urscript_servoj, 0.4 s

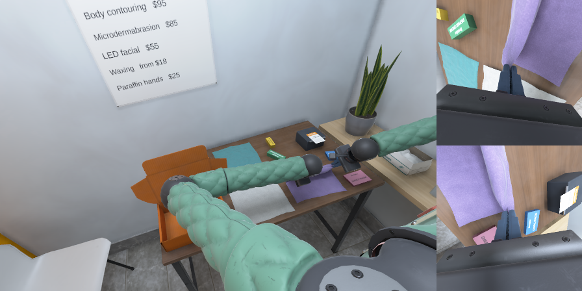R joints 65 72 -102 133 26 -66 -2, 568 -349 94, 49 -7 -87, 86 -12 50, 2. L joints 65 18 -100 113 31 -84 3, 611 -136 72, 48 -8 -87, -86 13 -49, 2. Torso joints 811. Base. Camera 100 354 856, 74 -22 -64, -38 -92 -12
servoj([1.1347, 1.2563, -1.7832, 2.3176, 0.4541, -1.1471, -0.0351]) # right
rq_move(251) # right
servoj([1.1358, 0.3174, -1.7519, 1.9703, 0.5390, -1.4664, 0.0556]) # left
rq_move(251) # left
set_torso([0.811])
set_base([0.000, 0.000, 0.0000])

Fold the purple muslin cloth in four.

servoj([1.0584, 1.2617, -1.8004, 2.3587, 0.2481, -1.1769, 0.0741]) # right
servoj([1.1120, 0.3130, -1.7965, 2.0052, 0.3990, -1.5060, 0.1206]) # left
rq_move(253) # left
